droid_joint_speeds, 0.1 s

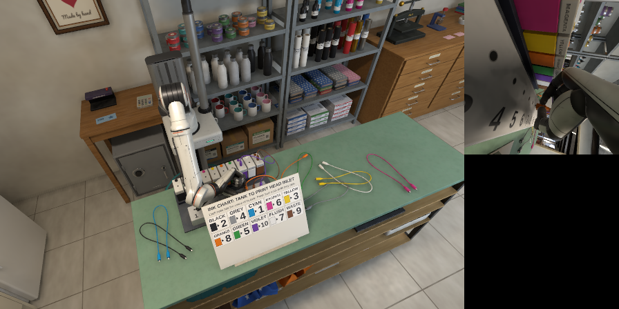R joints 7 46 98 23 102 111, 562 175 928, 31 79 -53, -93 38 2, 0, tips 23 54 154, 25 81 158, 9 64 89, -15 61 79, -31 60 72. Torso joints 585. Base. Camera 1250 -91 1960, -66 20 -73, 36 93 -7

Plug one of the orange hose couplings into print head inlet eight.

[0.00, 0.04, -0.02, 0.02, -0.02, -0.01, 1.00, 0.000, 0.000, 0.000, 0.000, 0.000, 0.000, 0.000, 0.000, 0.000, 0.000, 0.000, 0.000, 0.000, 0.000, 0.000, -0.001, 0.000, 0.000, 0.00]
